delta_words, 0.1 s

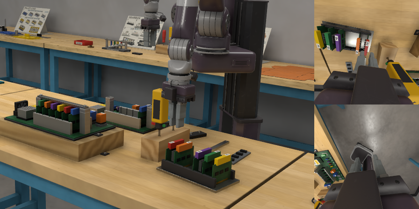R -26 286 2370, 0 100 0, 60 0 80, 40. L 76 407 1409, 0 100 1, -72 -1 69, 16. Base. Camera 1415, 1 24 97, 100 -4 0

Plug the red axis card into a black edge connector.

R right 0 L down 7 near 1 tipnear 1 B500500500
